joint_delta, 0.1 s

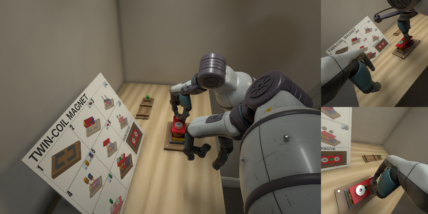R joints 34 14 -18 119 -15 -112 52, 634 -216 93, 0 -1 -100, 73 -69 1, 12, tips 22 35 153, 23 81 154, 9 55 79. L joints 81 47 -81 137 35 -87 77, 521 59 153, 1 0 -100, -98 18 -1, 29, tips 22 -24 154, 22 -92 155, 9 -54 92. Torso joints 525. Base. Camera 523 478 570, 22 -81 -54, -96 -27 0

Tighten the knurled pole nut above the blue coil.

R480560520530650600374501t500499500i500501500m500500500 L501499500500500498501501t500500500i500500500m500499500 B500500500
